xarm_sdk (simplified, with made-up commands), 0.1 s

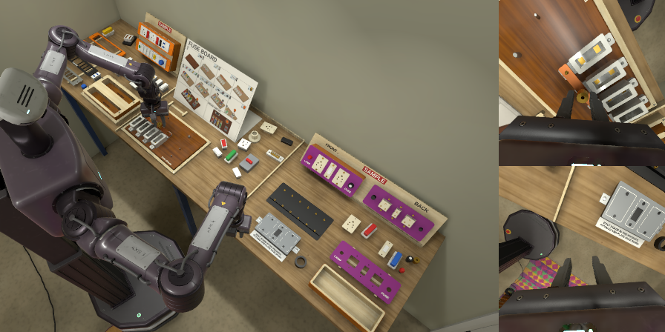R 424 -338 133, 0 1 -100, 71 -71 0, 37. L 438 313 61, 0 0 -100, -89 46 0, 28. Base. Camera 215 -730 1270, 30 44 -85, 83 -56 0
right.set_servo_cartesian([423.6, -337.5, 132.6, -179.8, -0.2, 45.0])
right.set_gripper_position(290)
left.set_servo_cartesian([438.4, 312.9, 60.8, 179.8, -0.2, -117.6])
left.set_gripper_position(220)
base.move(0.0, 0.0, 0.0)

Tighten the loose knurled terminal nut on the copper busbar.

right.set_servo_cartesian([423.2, -337.5, 132.8, -179.8, -0.3, 45.0])
left.set_servo_cartesian([438.5, 312.9, 61.0, 179.9, -0.2, -117.5])
base.move(-0.2, 0.0, 0.0)
